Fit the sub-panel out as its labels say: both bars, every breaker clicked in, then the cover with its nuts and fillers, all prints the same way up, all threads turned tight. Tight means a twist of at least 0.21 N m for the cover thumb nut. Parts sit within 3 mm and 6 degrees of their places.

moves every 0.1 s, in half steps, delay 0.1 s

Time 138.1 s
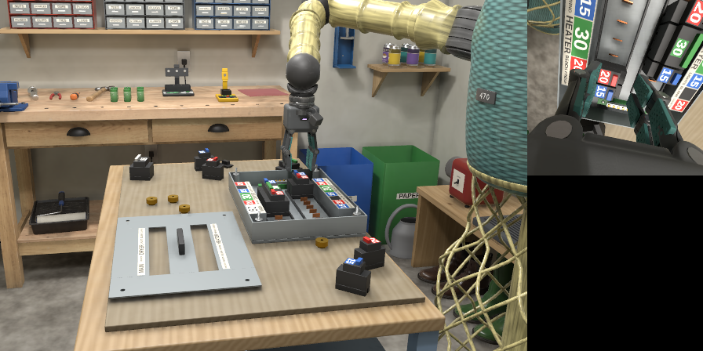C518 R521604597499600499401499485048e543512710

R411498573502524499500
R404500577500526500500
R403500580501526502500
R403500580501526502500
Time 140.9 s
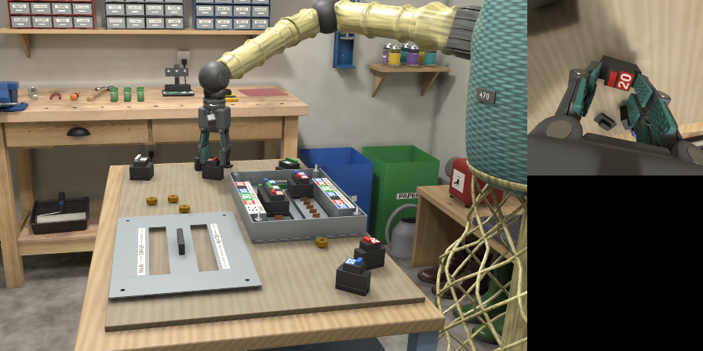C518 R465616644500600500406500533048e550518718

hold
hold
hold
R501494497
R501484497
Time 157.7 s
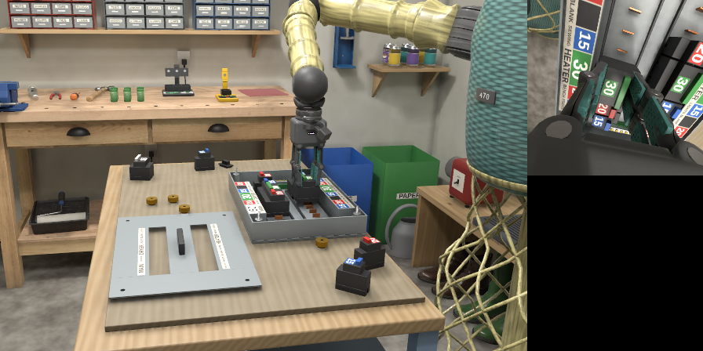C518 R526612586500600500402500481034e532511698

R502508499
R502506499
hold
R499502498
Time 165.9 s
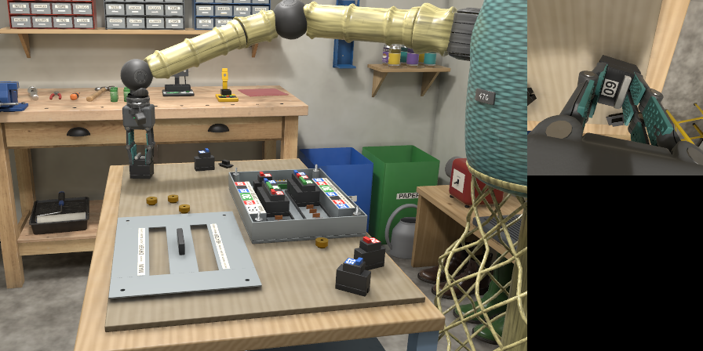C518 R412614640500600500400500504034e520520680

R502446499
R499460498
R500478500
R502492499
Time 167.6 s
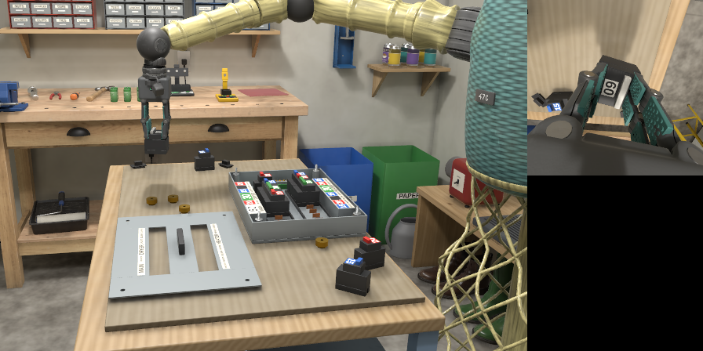C518 R429593625499600501400499500034e527507689

R600498411499492498500e506488506
R600500411499494498500e502486499
R600498411499494498500e498490494
R600498411499492498500e494490487
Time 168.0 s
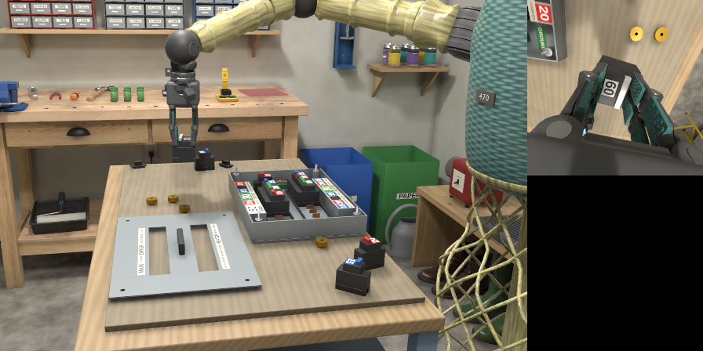C518 R450592606499600501400499495034e529505691

R600498411499492498500e493486486
R600496411499494498500e488486477
R600498409499494498500e483488470
R600498409499492498500e479488463
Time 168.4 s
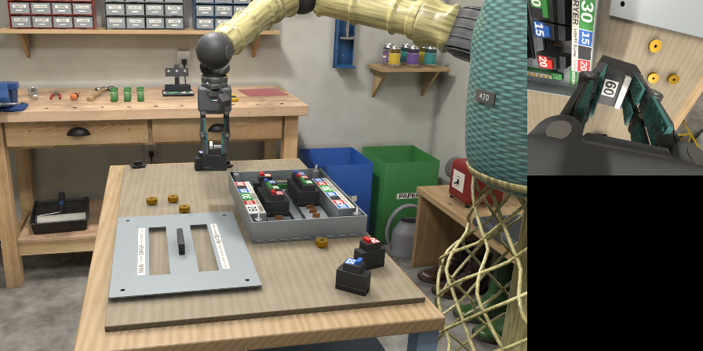C518 R471592588499600501400499490034e527502688

R600498409499492498500e476486455
R599498411499494498500e474486450
R594500417499494498500e474486443
R586500424499494498500e475488445
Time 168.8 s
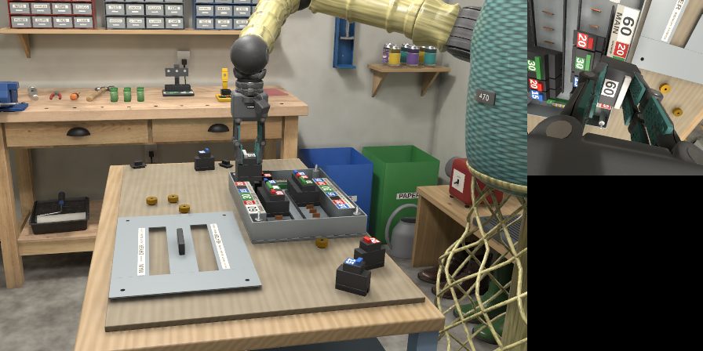C518 R492592568499600501401500485034e522499679

R568504439e479492450
R548512456498496501500e483502463
R528534476
R513554489
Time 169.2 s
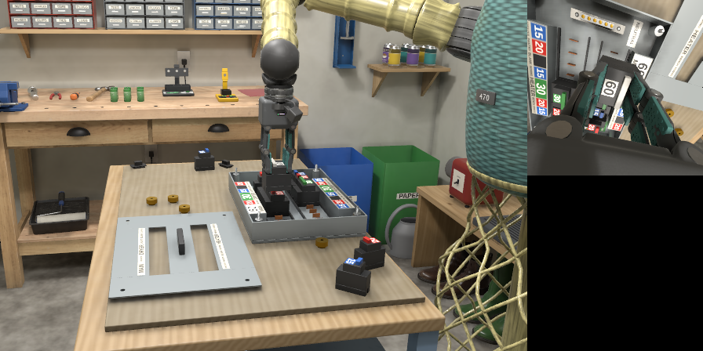C518 R507594555499600501402499482034e518497668

R505566496499500498500e487532481
R501562497e488534485
R502544499e492526490
R500522500
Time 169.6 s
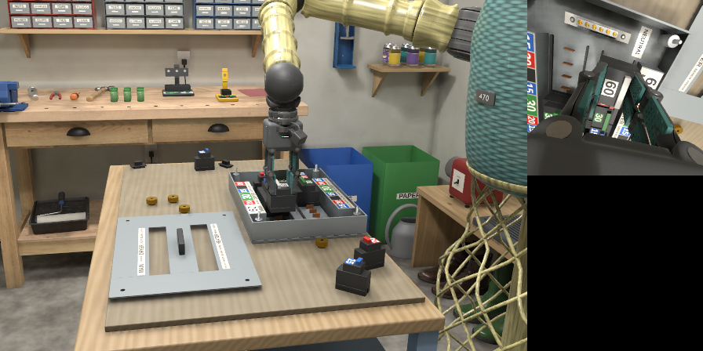C518 R509607554500600500402500481034e515503664

hold
R502500499
hold
hold
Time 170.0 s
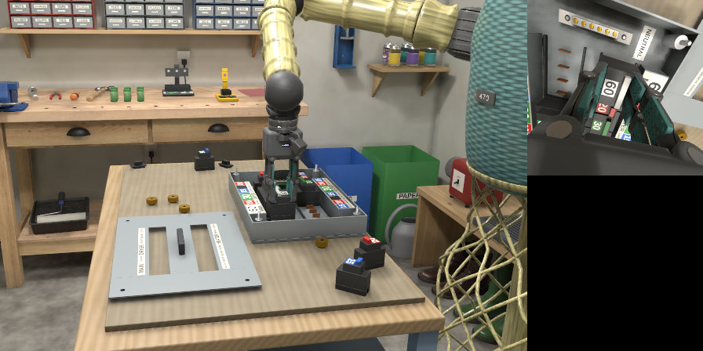C518 R509610554500600500402500481034e515505664

R500498500
R501500502
R501506502
R501510502
R500510500
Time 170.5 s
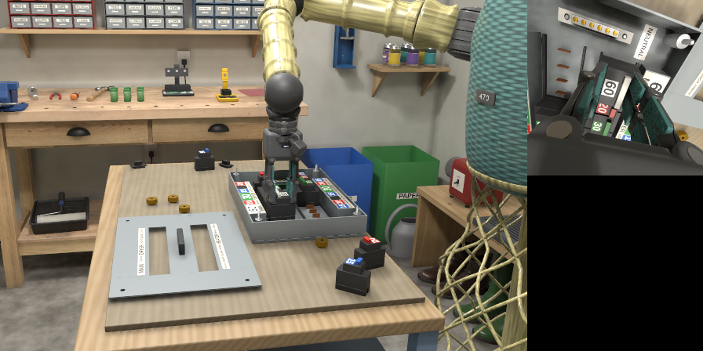C518 R509611554500600500402500481034e515505664

R500510500
R500510500
R500508500
hold
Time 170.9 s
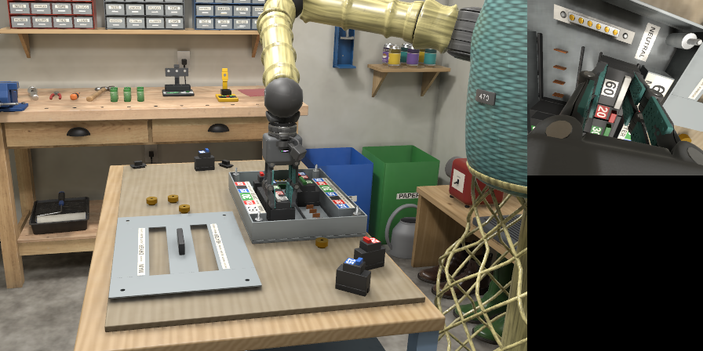C518 R509614554500600500402500481034e514506663

hold
R501506497
R501510497
R500516500
R500520500e498518501
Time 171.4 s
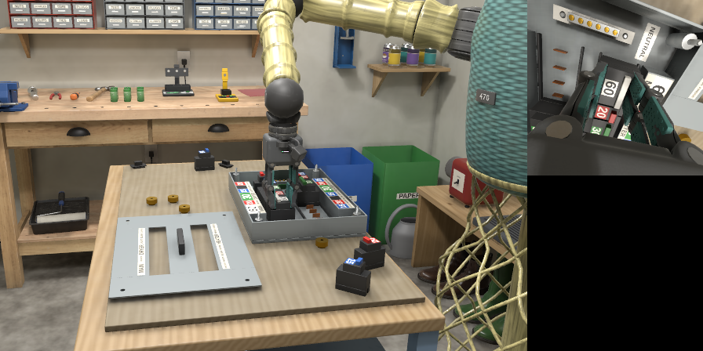C518 R509614554499600500402500481034e514506663

R500524500
R500526500
hold
hold
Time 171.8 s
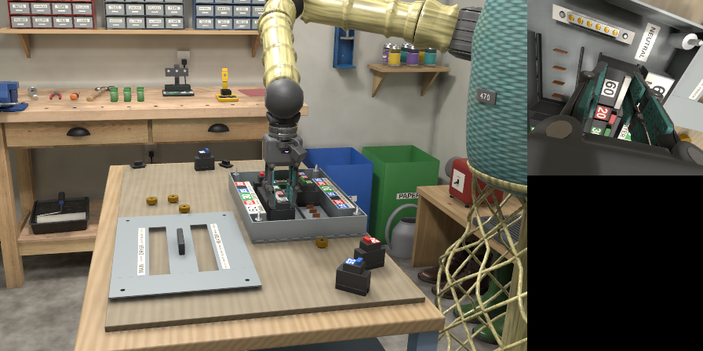C518 R509614554499600500402499481034e514507663

R500512500
R500500500
R500496500
R500494500
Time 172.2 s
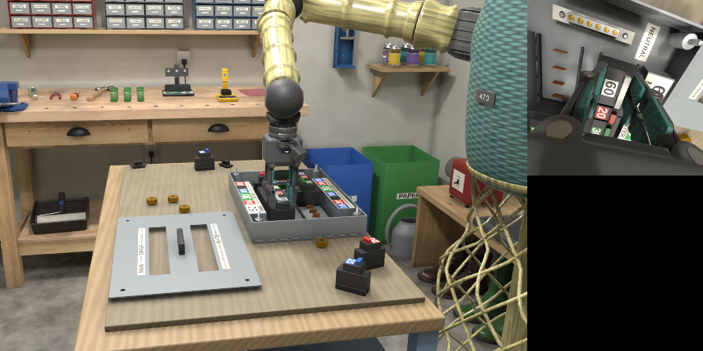C518 R509614554499600500402499481034e514507663

hold
hold
R502498499500500500500
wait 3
R500500500500500500514
hold
hold
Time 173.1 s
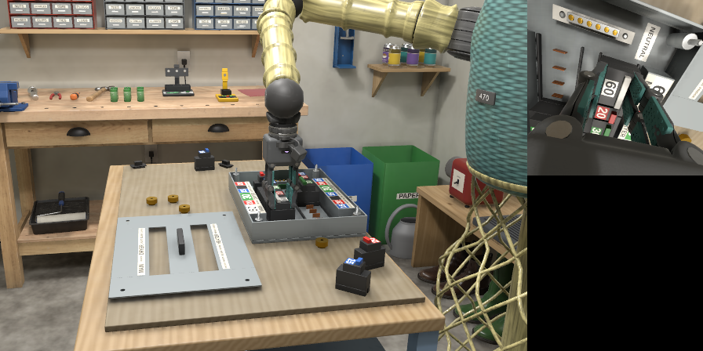C518 R509614554499600500402499481034e514506663

hold
R502496499
R502486499
R501474497500498500500
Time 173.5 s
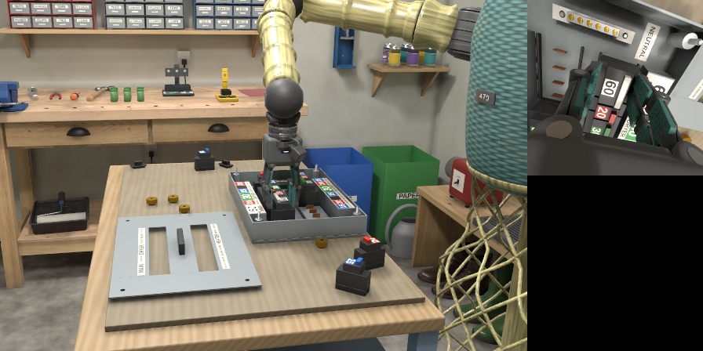C518 R509614554499600500402499481048e514506663

R502460495500496500500e505482502
R506456487500488500500e503482497
R512466473500474500500e496486482
R518480454500458500500e488490458
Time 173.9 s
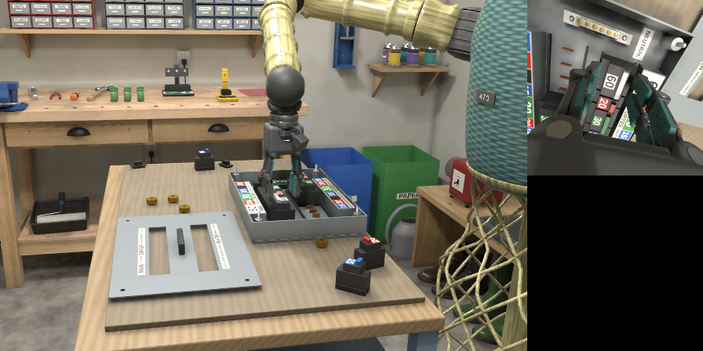C518 R509606553499600500403499477048e515502664

R527492436500442500500e481496439
R535498423500428500500e478500423
R539500415500420500500e477502415
R538500413500416500500e480504410
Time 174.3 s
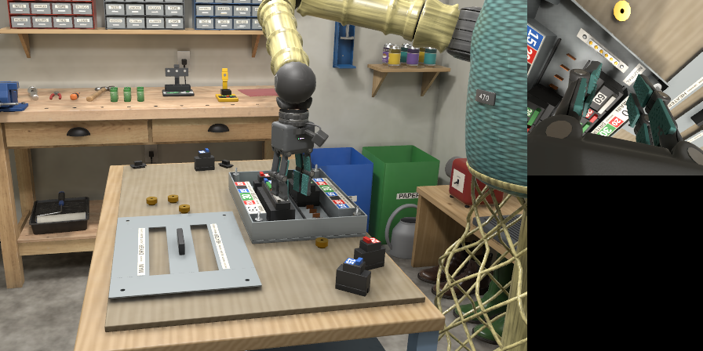C518 R515603540499600500420499440048e511501652

R540500412499416498500e483504413
R540500412499416498500e487506412
R537500411500416500500e489510411
R540500412498416501500e493508412
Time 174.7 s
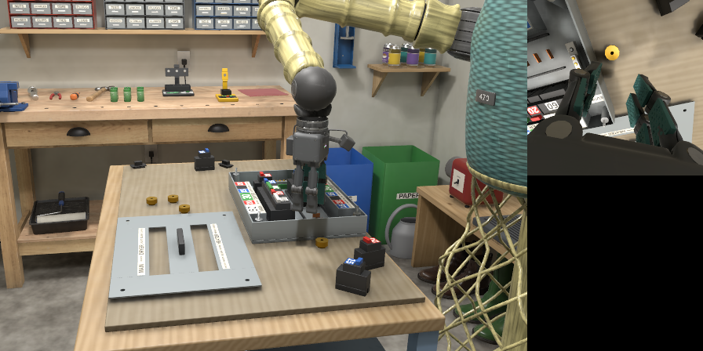C518 R523603522500600500471500404048e508502632

R540500412498416501500e495512413
R540500412498416501500e499512411
R539500411499416498500e502512413
R539500415500418500500e505514416
